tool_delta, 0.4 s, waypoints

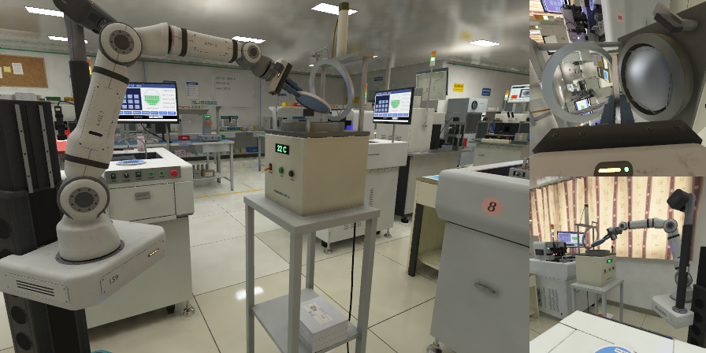R 118 -84 1084, 78 48 41, -42 88 -22, 8. Camera 868, 0 21 98, 100 -1 0

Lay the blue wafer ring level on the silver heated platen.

R500512528500500500493
